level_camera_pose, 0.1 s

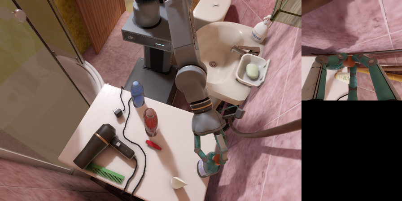R 190 535 94, 33 49 -81, -71 -43 -55, 19, tips 0 -21 144, 7 4 146, -18 15 146. Camera 741, -2 88 48, 100 2 0
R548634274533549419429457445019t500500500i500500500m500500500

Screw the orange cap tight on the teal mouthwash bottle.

R547631276532551420429457444026t500495500i504502500m496502500
